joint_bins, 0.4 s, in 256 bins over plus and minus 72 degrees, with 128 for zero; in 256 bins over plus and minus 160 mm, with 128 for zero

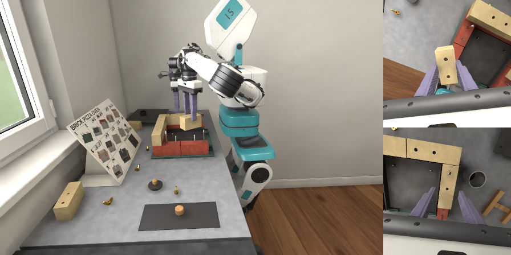R joints 129 27 -113 109 -58 78 72, 385 -93 169, 0 -1 -100, -1 -100 1, 59. L joints 125 57 -93 127 121 -99 -76, 311 215 215, 1 0 -100, 52 -85 0, 44. Torso joints 355. Base. Camera 321 1106 521, -1 -93 -37, -100 3 -3

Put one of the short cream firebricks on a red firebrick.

128 128 128 128 128 128 128 117 126 123 134 138 132 133 97 67 128 128 128 128
